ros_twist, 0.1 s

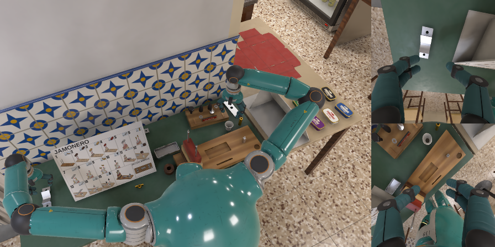R 347 -314 324, -4 -3 -100, -71 -71 5, 52, tips 0 -35 145, 12 34 146, -12 34 146. L 440 581 149, -1 1 -100, 6 -100 -1, 52, tips 0 35 145, 12 -34 147, -12 -34 147. Base. Camera -273 183 1336, 52 -23 -82, -41 -91 -1

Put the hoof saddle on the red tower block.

right_twist: {linear: {x: 0.028, y: -0.213, z: 0.059}, angular: {x: 0.12, y: -0.18, z: -0.87}}
right_gripper: {position: 0.052}
right_thumb: {thumb_x: 0.000, thumb_y: 0.000, thumb_z: 0.000}
right_index: {index_x: 0.000, index_y: 0.000, index_z: 0.000}
right_middle: {middle_x: 0.000, middle_y: 0.000, middle_z: 0.000}
left_twist: {linear: {x: 0.019, y: 0.097, z: -0.195}, angular: {x: -0.02, y: 0.02, z: -0.36}}
left_gripper: {position: 0.052}
left_thumb: {thumb_x: 0.000, thumb_y: 0.000, thumb_z: 0.000}
left_index: {index_x: 0.000, index_y: 0.000, index_z: 0.000}
left_middle: {middle_x: 0.000, middle_y: 0.000, middle_z: 0.000}
cmd_vel: {linear: {x: 0.000, y: 0.000}, angular: {z: 0.00}}
